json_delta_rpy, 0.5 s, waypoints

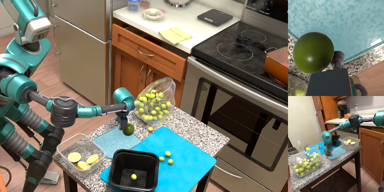R 533 -116 777, 0 0 -100, -90 -44 0, 40. Camera 697 -1186 1817, -6 79 -61, 99 13 8

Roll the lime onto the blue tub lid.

{"arm": {"position": {"x": 18.7, "y": -3.1, "z": 0.0}, "rotation": {"roll": 0.0, "pitch": 0.1, "yaw": -3.5}}}
